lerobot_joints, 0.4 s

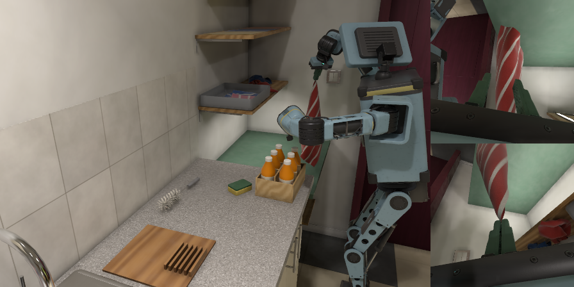R joints 156 25 -102 106 117 -109 -52, 367 -154 1321, 27 -40 -87, 83 56 -1, 1. L joints 101 46 -94 112 -52 48 -63, 384 43 1068, -21 -76 -61, 94 -33 9, 40. Torso joints 494. Base. Camera 96 1740 1659, 39 -85 -36, -91 -41 -2
{"right_j1.pos": 156.2, "right_j2.pos": 24.6, "right_j3.pos": -101.9, "right_j4.pos": 106.5, "right_j5.pos": 116.8, "right_j6.pos": -108.6, "right_j7.pos": -51.6, "right_grip.pos": 1, "left_j1.pos": 100.8, "left_j2.pos": 45.7, "left_j3.pos": -94.1, "left_j4.pos": 111.9, "left_j5.pos": -52.3, "left_j6.pos": 48.4, "left_j7.pos": -63.2, "left_grip.pos": 36, "t1.pos": 494.1, "forward.pos": 0.0, "left.pos": 0.0, "turn_left.pos": 0.0}

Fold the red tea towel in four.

{"right_j1.pos": 154.7, "right_j2.pos": 27.9, "right_j3.pos": -98.4, "right_j4.pos": 108.8, "right_j5.pos": 114.5, "right_j6.pos": -105.5, "right_j7.pos": -63.4, "right_grip.pos": 1, "left_j1.pos": 99.0, "left_j2.pos": 43.4, "left_j3.pos": -92.9, "left_j4.pos": 107.2, "left_j5.pos": -49.8, "left_j6.pos": 53.2, "left_j7.pos": -68.8, "left_grip.pos": 36, "t1.pos": 493.9, "forward.pos": 0.0, "left.pos": 0.0, "turn_left.pos": 0.0}
